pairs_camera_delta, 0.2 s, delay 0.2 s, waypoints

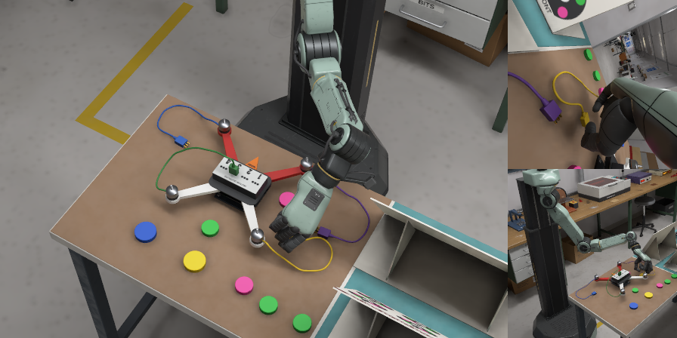R 70 140 1894, -46 40 79, -35 74 -58, 14, tips 22 33 128, 23 80 130, 8 53 89, -14 49 80. Camera 1650, 0 -58 -81

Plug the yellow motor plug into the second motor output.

position x=+8 y=+11 z=+10 rotation rx=-3.4 ry=+11.0 rz=+0.6 grip=-9 thumb thumb_x=+0 thumb_y=+4 thumb_z=+0 index index_x=+1 index_y=-9 index_z=+0 middle middle_x=+0 middle_y=+0 middle_z=+0 ring ring_x=+0 ring_y=+0 ring_z=+0
